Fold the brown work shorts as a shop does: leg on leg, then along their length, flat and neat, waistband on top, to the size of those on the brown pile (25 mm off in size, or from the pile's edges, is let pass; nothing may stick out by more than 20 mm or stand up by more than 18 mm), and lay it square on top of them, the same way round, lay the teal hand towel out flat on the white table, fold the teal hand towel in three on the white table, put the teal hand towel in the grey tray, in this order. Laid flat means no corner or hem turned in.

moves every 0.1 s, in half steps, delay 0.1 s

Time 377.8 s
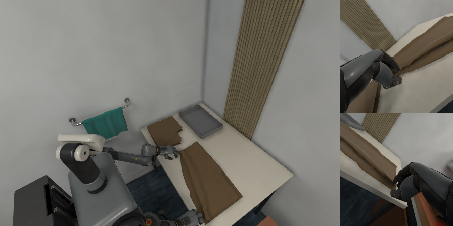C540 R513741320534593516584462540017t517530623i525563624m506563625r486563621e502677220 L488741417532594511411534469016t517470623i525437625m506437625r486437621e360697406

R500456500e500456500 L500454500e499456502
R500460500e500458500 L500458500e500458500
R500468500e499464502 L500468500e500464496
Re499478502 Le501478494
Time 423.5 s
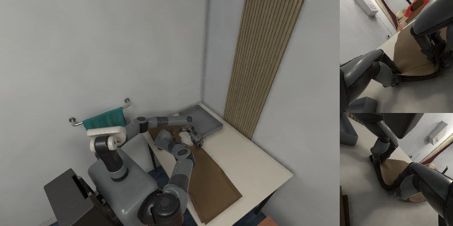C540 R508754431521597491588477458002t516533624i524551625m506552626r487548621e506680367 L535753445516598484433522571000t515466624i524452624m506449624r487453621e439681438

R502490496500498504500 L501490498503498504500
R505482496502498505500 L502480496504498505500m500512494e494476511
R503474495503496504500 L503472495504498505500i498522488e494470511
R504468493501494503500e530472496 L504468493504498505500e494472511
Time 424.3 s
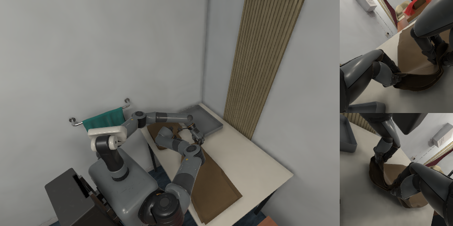C540 R510742429517598495592482465002t517533624i524551625m506552626r487548621e518668366 L536742443511599490430515570000t515465623i524451624m506451624r487453621e436671442

R507462488500492500500e518446496 L506464489505496503500
R508464486502492501500e524454490 L506464489505496503500
R508466486501492503500e529470484 L507466488
R508468486499492502500e525470484 L507468488504498502500
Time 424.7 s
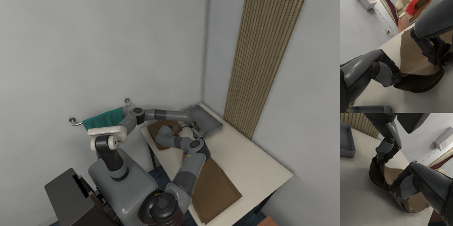C540 R511734426517599497594483471002t517533624i524551625m506552626r487548621e523658363 L537734440509599494428511568000t515465623i524451624m506451624r487453621e435665443

R507468488499492502500e516458488 L507470488504498502500
R507470488500492500500e507446490 L507472488504498502500
R507474488500494500500e505452491 L504476489504498502500
R506480489501496503500e505462491 L505480491504500502500
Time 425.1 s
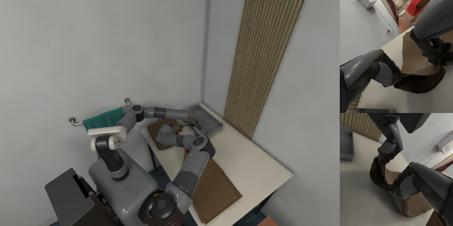C540 R513728423516599498596484477002t517533624i524551625m506552626r487548621e525648361 L539728438508600497427508567000t515465623i524451624m506451624r487453621e435660443

R506484494501496503500e505470491 L504486493502500501500
R504492497
L500498500
hold
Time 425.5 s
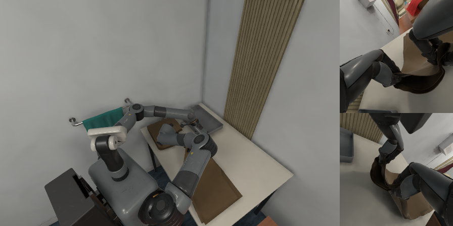C540 R513726422515599499596485479002t517533624i524551625m506552626r487548621e526644360 L539726437507600498426507567000t515465623i524451624m506451624r487453621e435659443

hold
hold
R498496499 L500496500
R498490499e497490501 L500490500e500492500
R500482500e497482501 L500482500e500482500
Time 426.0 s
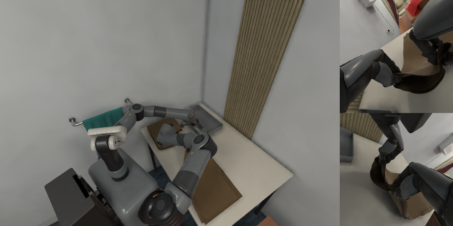C540 R513726422515599499596485478002t517533624i524551625m506552626r487548621e526644360 L539726437507600497427507567000t515465623i524451624m506451624r487453621e435658443

R500474500e500476500 L498474499502500501500e500474500
R500468500e500470500 L498468499e499468502
R501460498e500464500 L500460500e497466501
R500456500e501462498 L500456500e497464501
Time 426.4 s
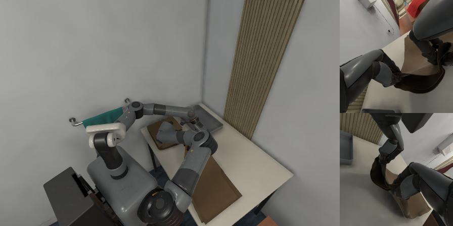C540 R513720422515599499596485478002t517533624i524551625m506552626r487548621e526637360 L539720437507600498426506567000t515465623i524451624m506451624r487453621e435652443

R498460499e500464500 L500460500e499464502
R498466499e499466502 L501464498e500464500
R500464500e499464502 L501464498e500462500
R500460500e500460500 L500460500e500458500
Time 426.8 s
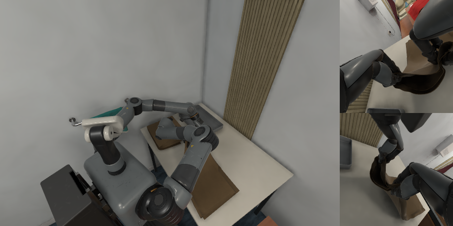C540 R513711422515599499596485478002t517533624i524551625m506552626r487548621e526629360 L539711437507600498426506567000t515465623i524451624m506451624r487453621e435643443

R500458500e500460500 L498458499e500458500
R498460499e500462500 L500460500e500462500
R498464499e499464502 L500464500e500464500
R500462500e499462502 L500462500e500460500
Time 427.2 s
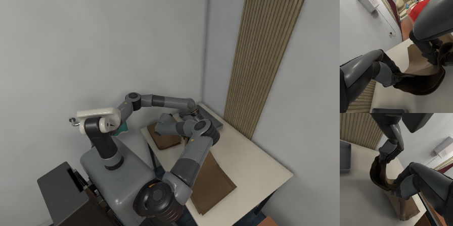C540 R513702422515599499596485478002t517533624i524551625m506552626r487548621e526620360 L539703437507600498426506567000t515465623i524451624m506451624r487453621e435635443

R500456500e500458500 L500456500e500456500
R500456500e500458500 L498458499e500458500
R499456497e500458500 L498456499e497458501
R498458499e500458500 L500458500e500460500
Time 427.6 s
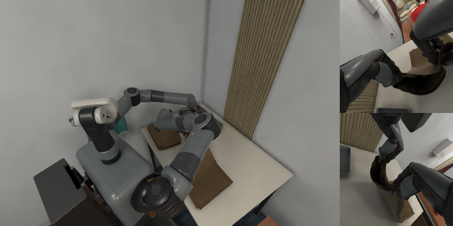C540 R513693422515599499596485478002t517533624i524551625m506552626r487548621e526611360 L539694437507600498426506567000t515465623i524451624m506451624r487453621e435626444

R500456500e499458502 L500456500e500458500
R500458500e499458502 L501458498e500456500
R500456500e499456502 L501456498e500454500
R498454499e499454502 L498456499e500454500
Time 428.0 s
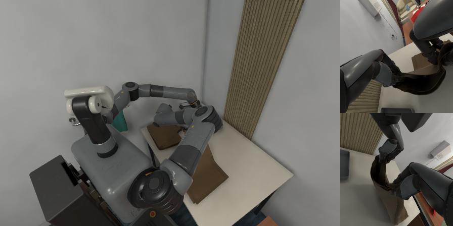C540 R513684422515599499596485478002t517533624i524551625m506552626r487548621e526602360 L539684437507600498426506567000t515465623i524451624m506451624r487453621e435616443

R500454500m500485492e500454500 L498454499e499454502
R500454500e500454500 L500454500e500454500
R498452499e500454500 L500452500e500454500
R498452499e500454500 L500454500e500454500
